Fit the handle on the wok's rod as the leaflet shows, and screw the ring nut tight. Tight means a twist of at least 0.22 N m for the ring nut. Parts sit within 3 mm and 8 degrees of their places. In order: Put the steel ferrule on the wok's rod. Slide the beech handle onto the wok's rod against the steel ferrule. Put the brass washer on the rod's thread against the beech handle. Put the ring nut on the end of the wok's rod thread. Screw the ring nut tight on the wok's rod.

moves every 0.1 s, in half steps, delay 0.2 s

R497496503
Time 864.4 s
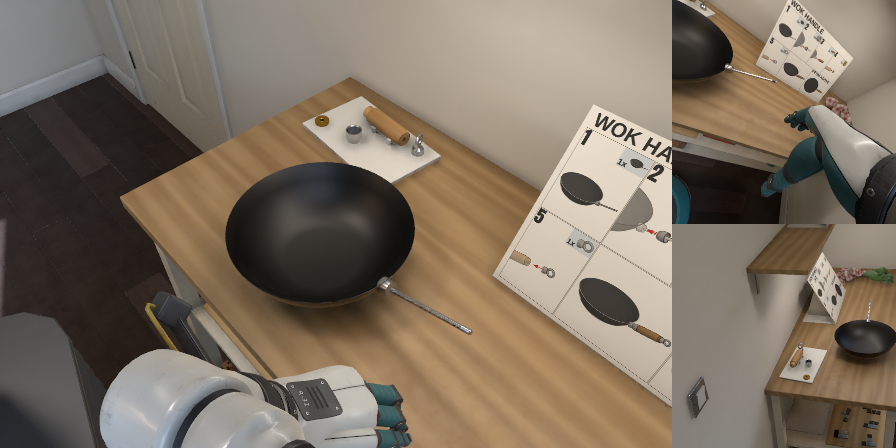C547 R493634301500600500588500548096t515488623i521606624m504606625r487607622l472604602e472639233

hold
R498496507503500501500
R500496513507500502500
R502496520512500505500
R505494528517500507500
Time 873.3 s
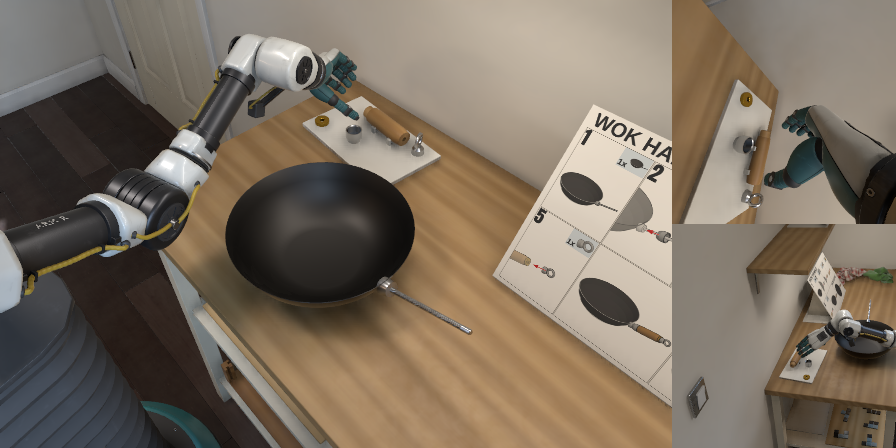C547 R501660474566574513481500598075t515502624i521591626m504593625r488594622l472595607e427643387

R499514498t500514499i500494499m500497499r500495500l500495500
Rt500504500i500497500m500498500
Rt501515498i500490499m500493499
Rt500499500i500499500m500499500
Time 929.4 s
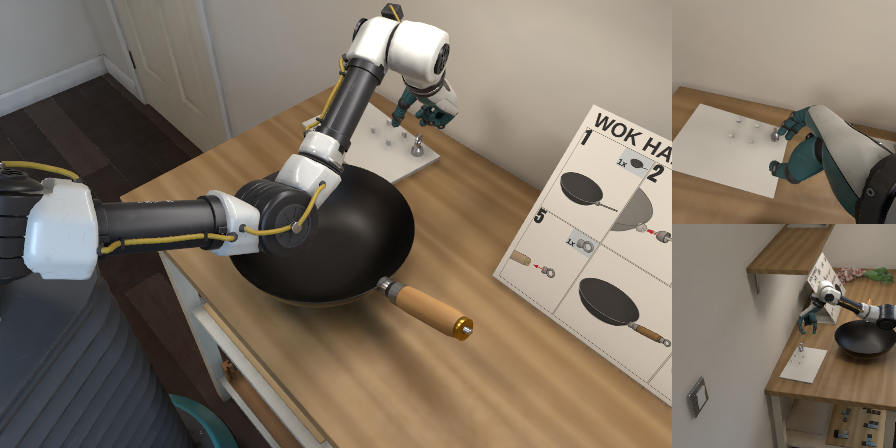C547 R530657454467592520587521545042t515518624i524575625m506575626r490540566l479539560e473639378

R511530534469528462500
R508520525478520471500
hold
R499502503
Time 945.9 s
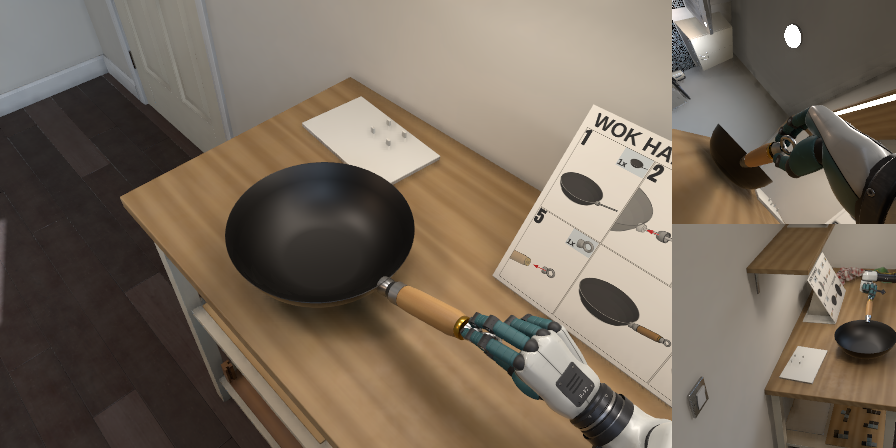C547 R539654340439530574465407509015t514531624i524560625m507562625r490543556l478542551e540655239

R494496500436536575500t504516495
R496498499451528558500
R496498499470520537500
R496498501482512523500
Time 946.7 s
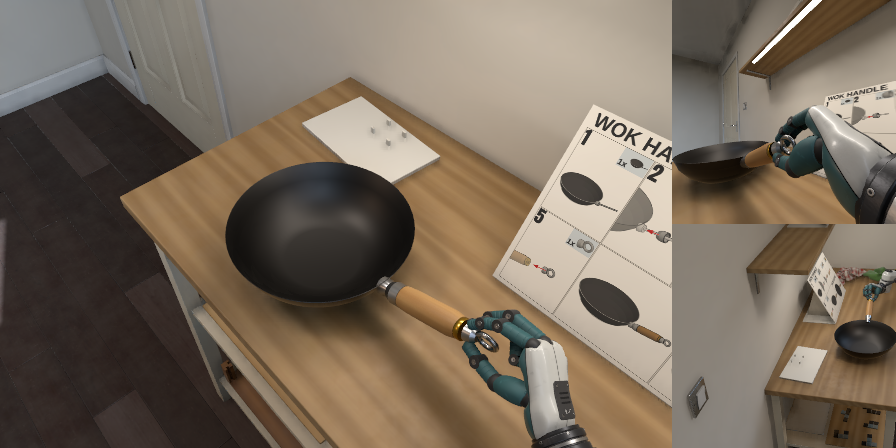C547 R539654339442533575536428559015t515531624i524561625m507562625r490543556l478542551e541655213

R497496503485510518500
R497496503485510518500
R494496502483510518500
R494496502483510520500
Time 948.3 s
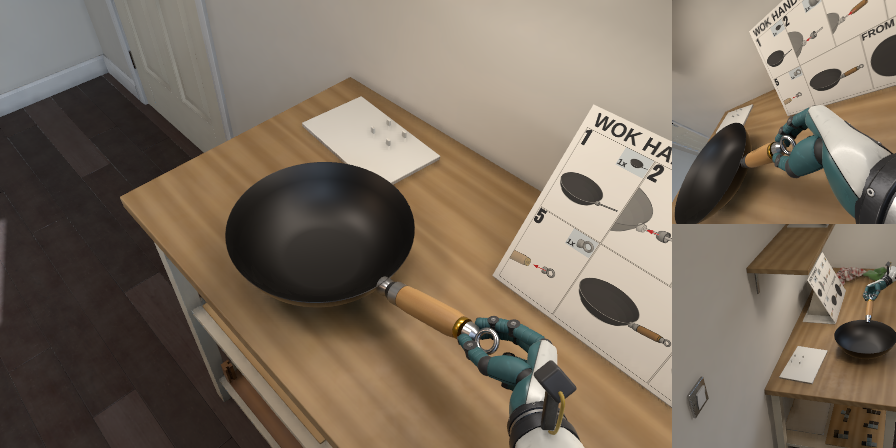C547 R539653339443537573582523553015t515531624i524560625m507562625r490543556l478542551e525669220

R500496500429536580500
R500496500430536577500
R497496499442530567500
R497496499455522550500
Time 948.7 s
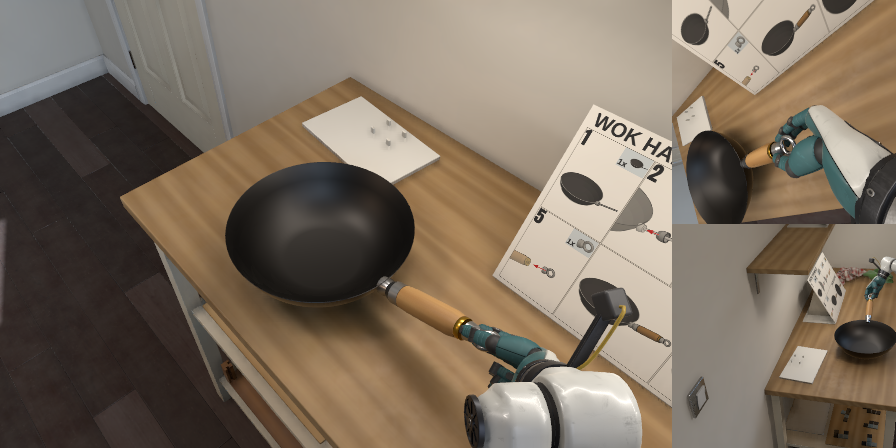C547 R539653340440538571563577511015t515531624i524560625m507561625r490543556l478542551e528666239

R497496497474512529500
hold
hold
hold
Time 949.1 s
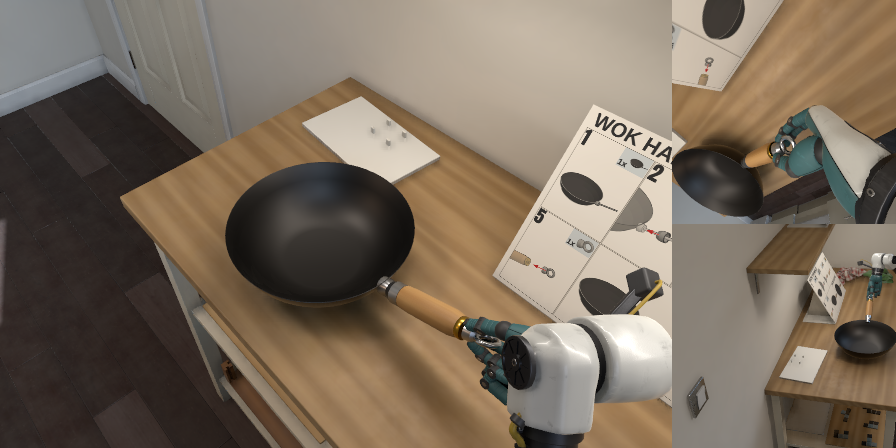C547 R539654340439539569537591482015t515531624i524560625m507561625r490543556l478542551e531659251

R499500498514498506500t503512497i499494498m499494498
R499502498530494507500t501503499i500498499m500498499
R499500496540488494500t500499500i500501500m500501500
R497496497543480470500t499497500i500504500m501504500
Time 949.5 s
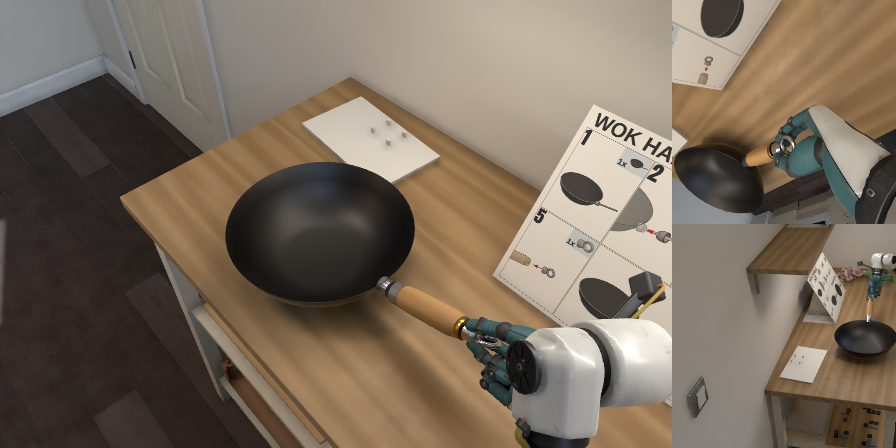C547 R539654340437534570535593486016t515530624i524560625m506561625r490543556l478542551e532659249

R496494499553472443500t499496500i500507500m500507500
R494494502566464424500t499483500i500516500m500516500r500500503l500499501
R494496500574458415500t500486500i500517500m500516500r500499504l501498505
R495496497576456410500t500490500i500511500m500511500r500498507l500498504
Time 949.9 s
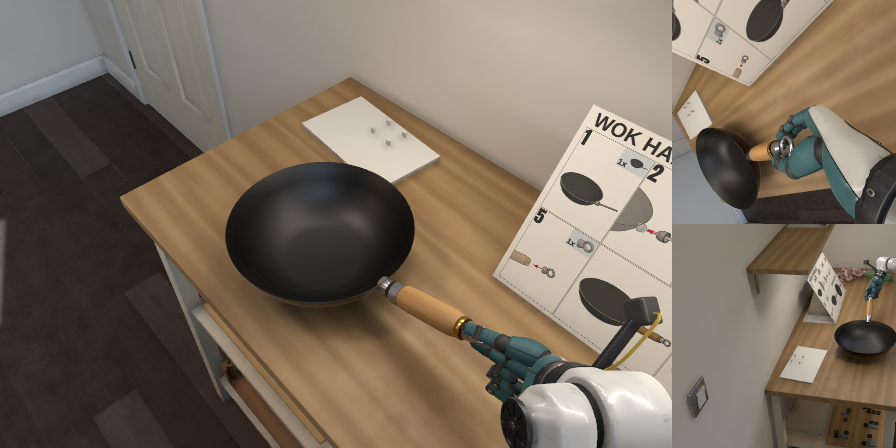C547 R539653339434527570550585514022t515527624i524564625m507565625r490543556l478542551e535661235

R497496497572460416500l501499506
R497498499568464424500r500500503
R498498501559470435500m500499500r500500502l501500504
R498500501548476447500r500500502l500500502
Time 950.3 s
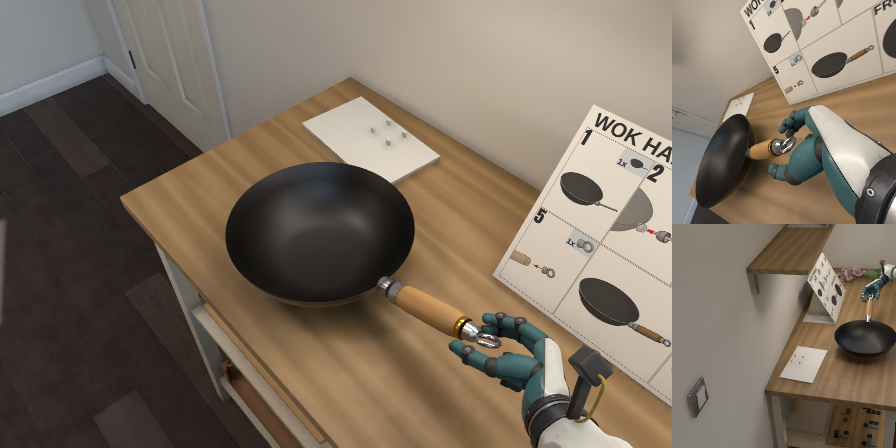C547 R538653339431533565572522565051t515514625i524580625m507580625r490541563l478539556e533663220

R498498501539480458500
R497498499534480462500
R497498499534482462500r500499501
R497498499532482462500
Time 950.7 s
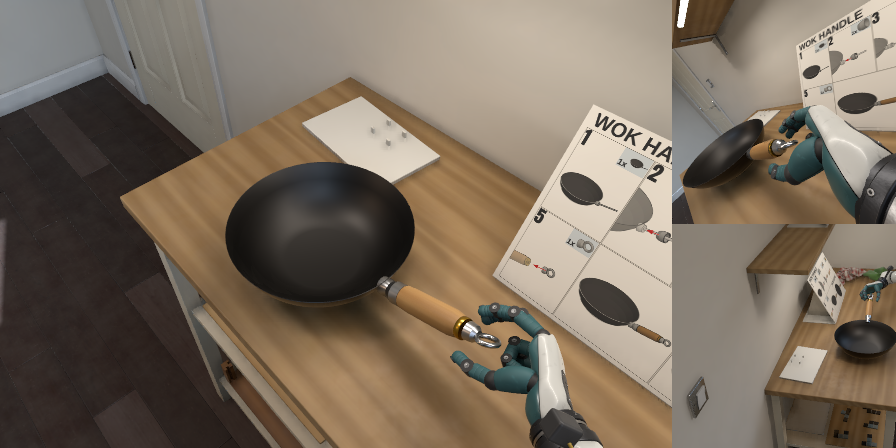C547 R538654339433536565560476576051t515514625i524580625m507579625r490541565l478539559e534661214

R498498501530484463500
R498494501530482463500
R498496501531482465500
R496494501531482465500
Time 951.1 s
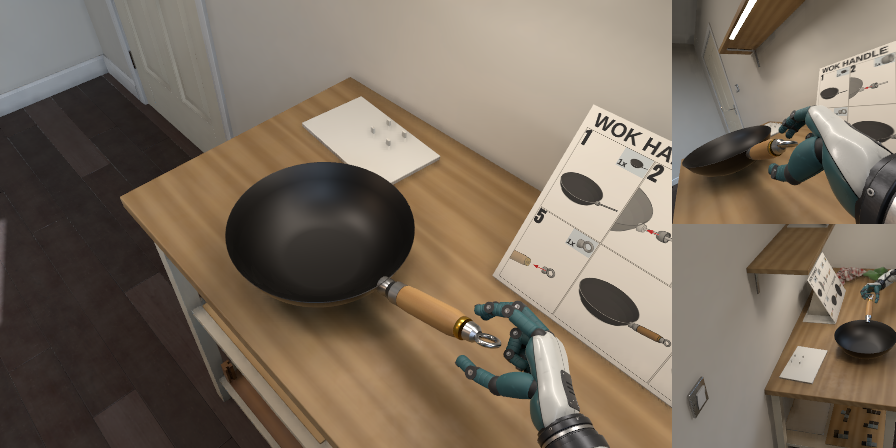C547 R539654339435539565542448574051t515514625i524580625m507579625r490540566l478539559e539657213

R496496499535480459500
R496494499543476451500
R497494499549474444500
R496494501557468436500
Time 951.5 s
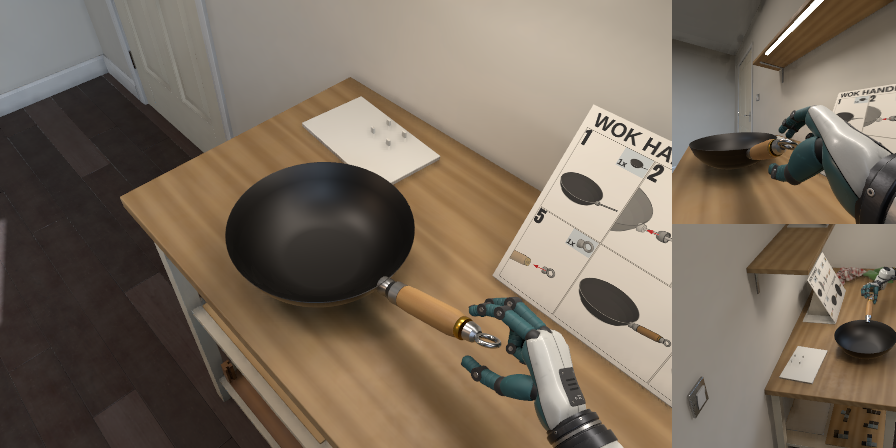C547 R539654339437541566518425564051t515514625i524580625m507579625r490540566l478539559e542654216

R496496501564462425500
R494494502562464425500
R494494500552470439500
R495496497533480460500
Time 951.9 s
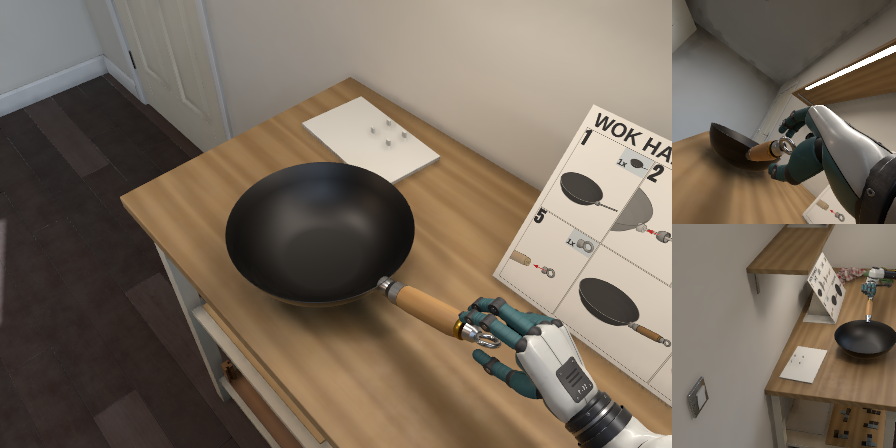C547 R539654340441542569470409529051t515514625i524580625m507579625r490540566l478539559e541655229

hold
R497496499
hold
hold
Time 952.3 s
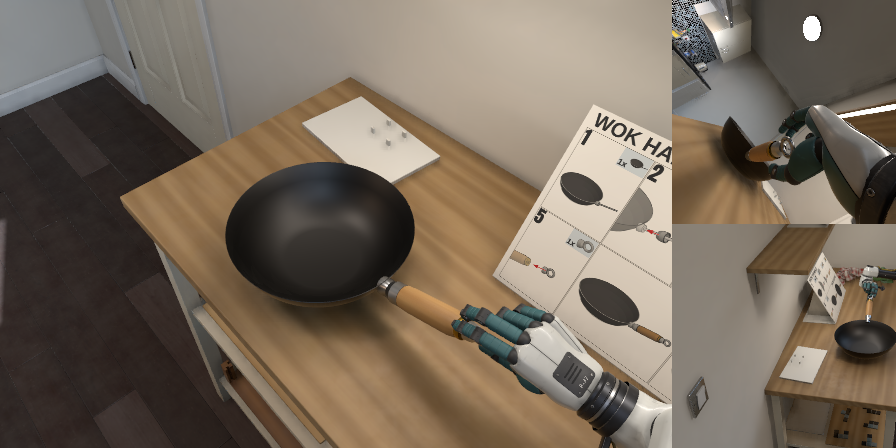C547 R539654340443541571447415507051t515514625i524580625m507579625r490540566l478539559e541653238

hold
Rt500503500i500498500m500498500
R497498499t500512500i500488500m500488500
hold
R497498499499502503500t500512500i500488500m500488500
Rt500511500i500489500m500490500
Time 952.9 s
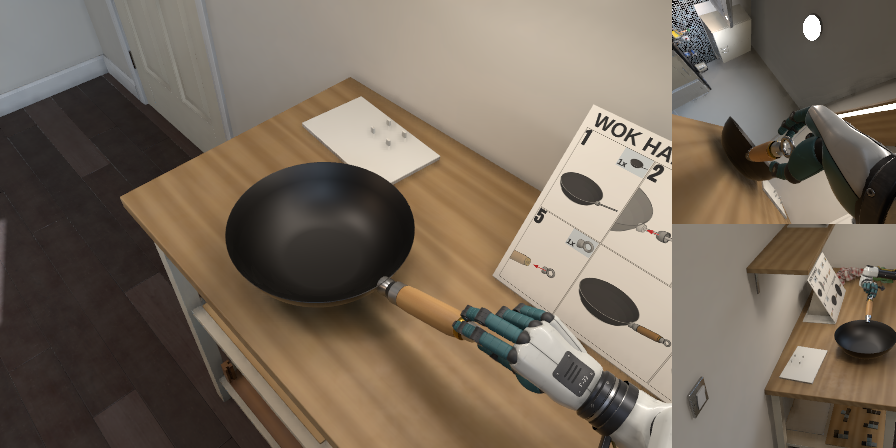C547 R539654340443542571447415507038t515520625i524573625m507573625r490540566l478539559e541653239

R497496499497502503500t500509500i500495500m500495500
R497496499495502504500t500504500i500495500m500495500
R497496499492504507500t501503498i499499499m500498498
R497496499485508518500t501510496i499495498m499494497r500500498l501500498
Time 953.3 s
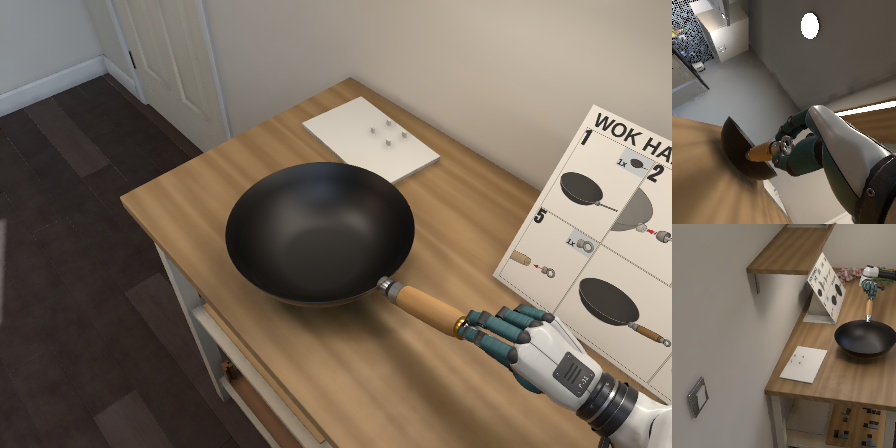C547 R539654340443542571449415509019t515529625i524563626m507563626r490540566l478539559e541653238

R498496501474516531500t502517494i498493497m499492496r500500497
R498496501454526553500l501501497
R500496500440534570500i499493498r500500497
R497496499439536572500r500500497l501500498
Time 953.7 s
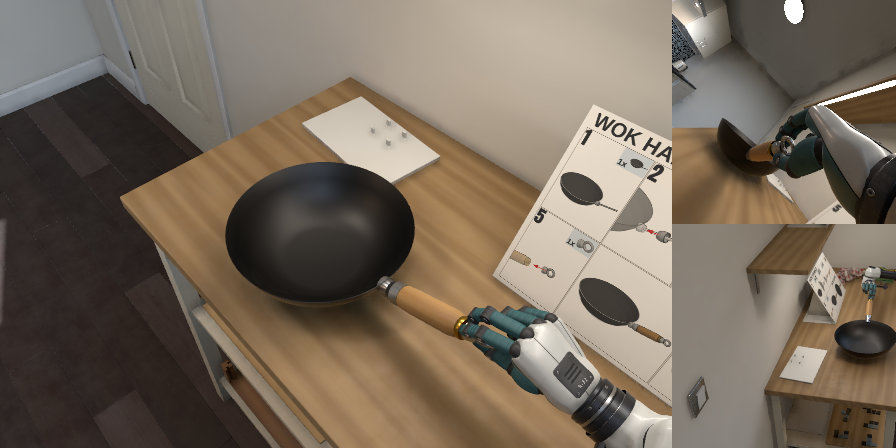C547 R539654340442542569459411520016t514530624i524562625m506562625r490540564l479539558e541654235

R497498499445532564500l500500498
R497498499451528556500r500500497l500500498
R500498500459524549500
R498498501465522541500r500501497l500501498
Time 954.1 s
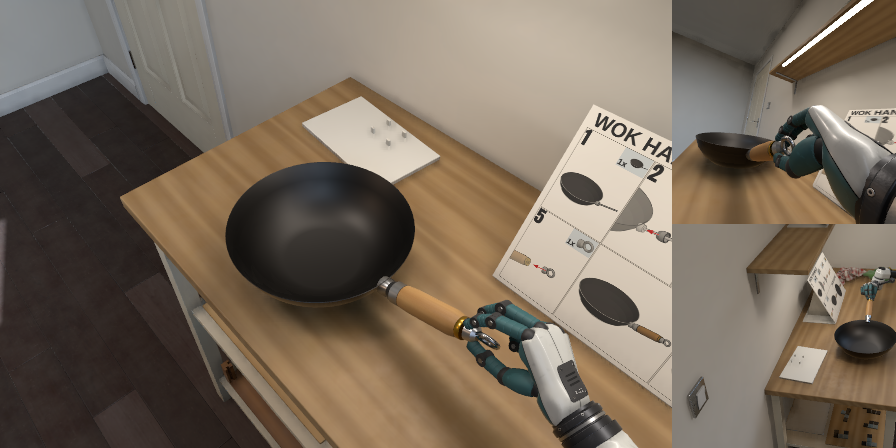C547 R539654340437541566511421560016t514531624i524561625m506562625r490540561l479540555e542655221

R498498501467518536500
R497496499469518535500
R497496499470518537500t503516495r500501498l500501498
R496498499468518538500
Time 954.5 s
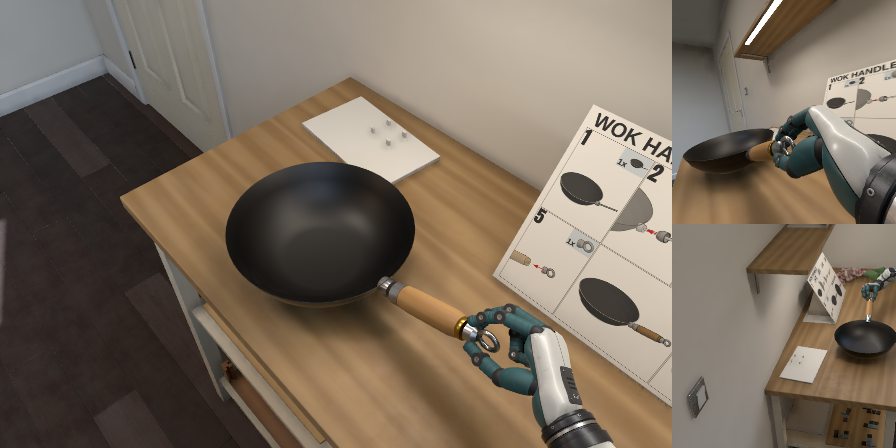C547 R539654340435540565538444573016t514531624i524561625m506562625r490541558l478541553e540655215

R498498501466518538500
R498498501465520541500i498493498m500492497r500502499
R498498501465522541500
R498498501457524549500
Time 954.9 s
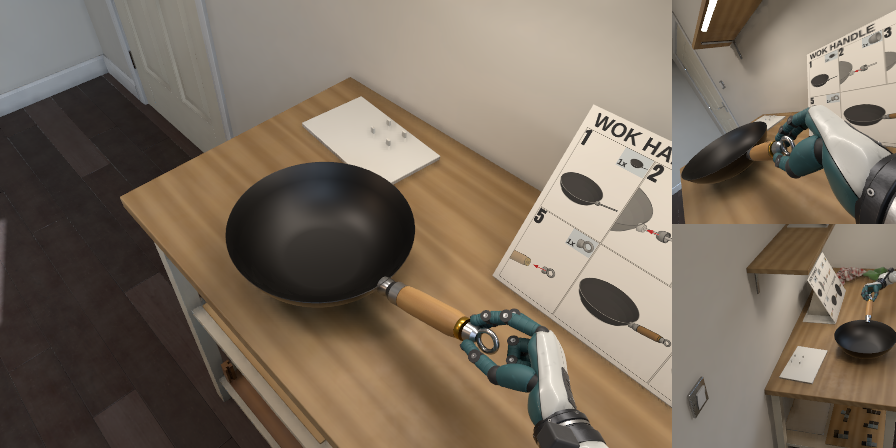C547 R539654340433537564558472577016t514531624i524562625m506562625r490542556l478542551e536660214

R498498501449528558500
R498498501442534567500
R497498499434538576500
R497498499428540582500
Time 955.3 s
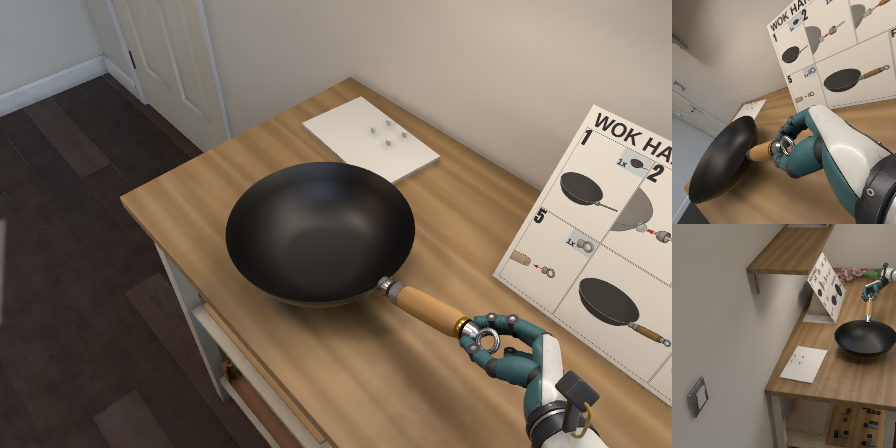C547 R539654340432533565572516567016t514531624i524562625m506562625r490543556l478542551e532664217

R497498499426540585500
R497498499425540587500
R495498497427540586500
R495498497425540587500
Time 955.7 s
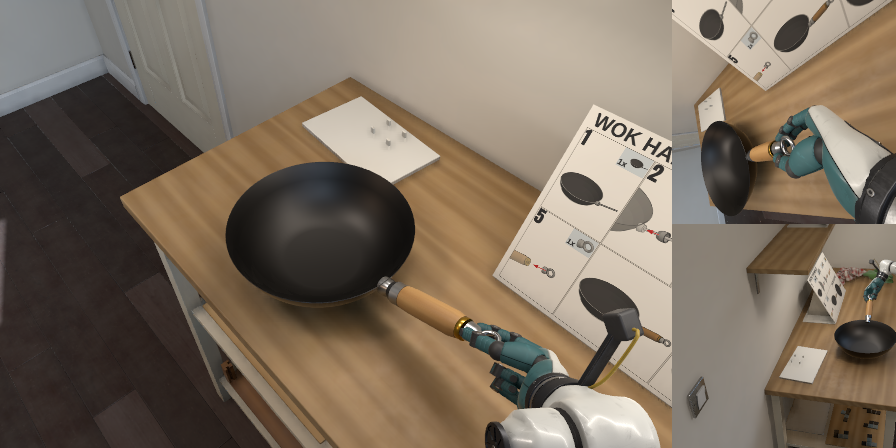C547 R539654340434527570559576527016t514531624i524562625m506562625r490543556l478542551e533663230

R495498497424540585500
R495496497431536579500
R495494497442530567500
R495494497459522549500
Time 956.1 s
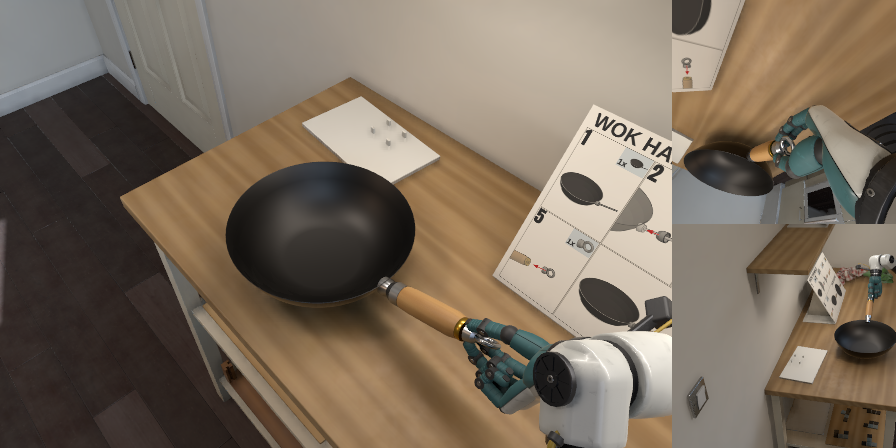C547 R539654340438526574516597479016t514531624i524562625m506562625r490543556l478542551e536657245

R496496499479512526500
R497496499
hold
hold
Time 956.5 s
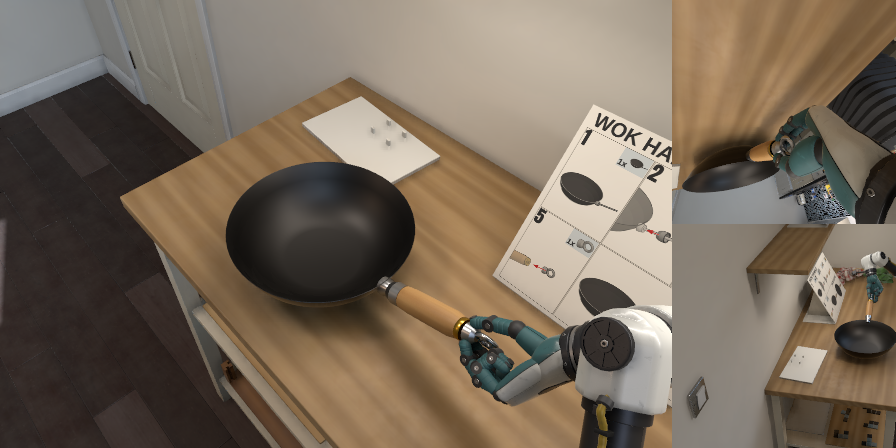C547 R539654340441527576477585452016t514531624i524562625m506562625r490543556l478542551e538653251

hold
hold
hold
R497498499
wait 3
R497498499503498497500t502509498i499495499m500496499
R497498499510496491500t500502500i500499500m500499500
R498496501520490477500t500498500i500502500m500502500
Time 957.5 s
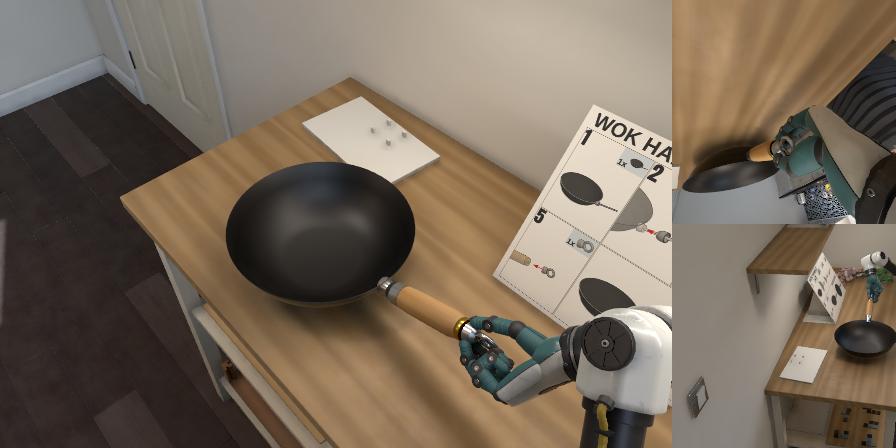C547 R539654340440527576478585452016t514531624i524562625m506562625r490543556l478542551e537653251

R498494501532482462500t500497500i500504500m500504500
R497492503551472442500t500493500i500509500m500509500r500499501l500499501
R496494501564464425500t500484500i500516500m500517500r500499502
R497494499573460414500t501486500i500513500m500514500r500498506l501498505
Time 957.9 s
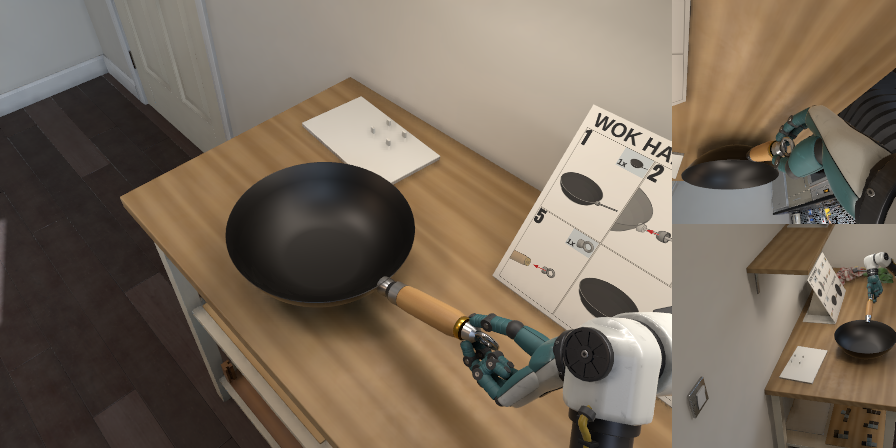C547 R539654340439526575497593464022t514528624i524564625m506565625r490543556l478542551e537654249

R497496497575460413500t501492500m500508500r500499504l501499503
R497496497575458413500r500497504l501499506
R497496499573458414500i500501500r500499505l500499504
R497496499575458413500l500499504
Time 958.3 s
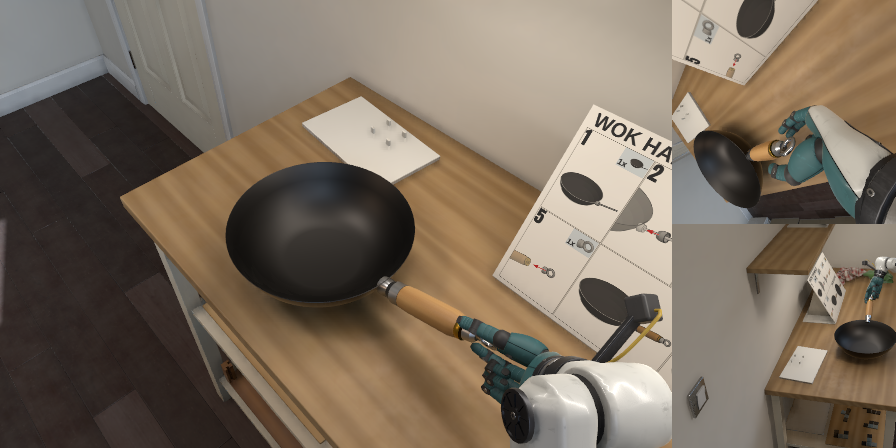C547 R539654340434527570551585516050t515514624i524579625m506579625r490541561l479540555e534661238

R496498499574460415500l500500502
R497500499568464424500
R498498501562468432500r500500501
R500498500554472441500
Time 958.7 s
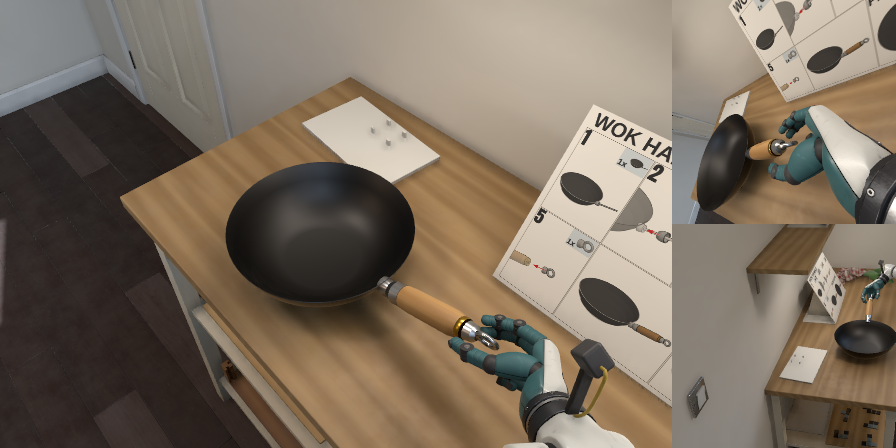C547 R538654339432533566573528562050t515514624i524579625m506579625r490540565l479539559e532664221

R500498500545476450500
R499500498535480459500
R498498501530482463500
R497498499531484465500
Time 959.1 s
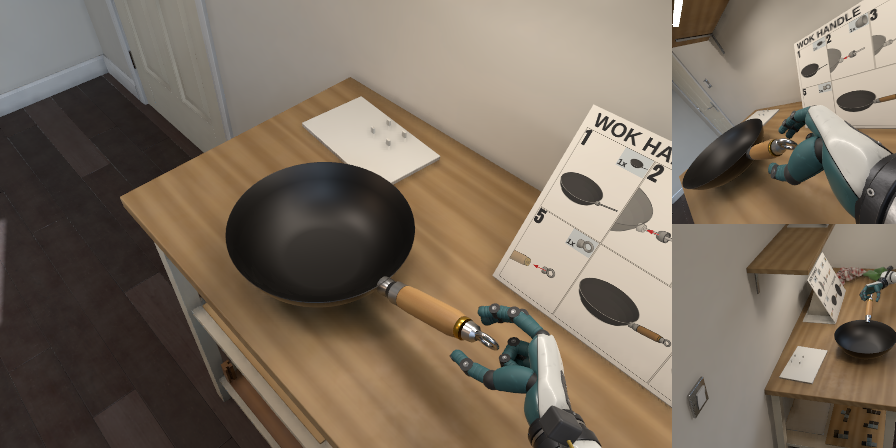C547 R538654339433536565561478576050t515514624i524579625m506579625r490540566l479539559e533662214

R498496501531484465500
R497496499531484465500
R498496501529482466500
R497496499530482463500
